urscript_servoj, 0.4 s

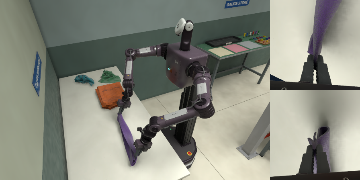R joints 87 21 -115 87 -53 -24 64, 572 -76 913, 42 0 -91, -91 1 -42, 5. L joints 86 57 -114 86 -40 -13 -153, 595 344 911, 42 0 -91, -91 0 -42, 5. Torso joints 827. Base. Camera 831 936 1921, -30 -74 -60, -92 39 -3
servoj([1.5261, 0.3712, -2.0158, 1.5199, -0.9179, -0.4175, 1.1182]) # right
rq_move(243) # right
servoj([1.4942, 0.9921, -1.9924, 1.5008, -0.6908, -0.2193, -2.6738]) # left
rq_move(244) # left
set_torso([0.827])
set_base([0.000, 0.000, 0.0000])

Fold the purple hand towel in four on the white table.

servoj([1.6241, 0.4321, -1.9699, 1.6764, -1.0107, -0.4721, 1.1987]) # right
rq_move(248) # right
servoj([1.5920, 1.1405, -1.9584, 1.7010, -0.7474, -0.2995, -2.6714]) # left
rq_move(249) # left
set_base([0.000, 0.000, 0.0001])
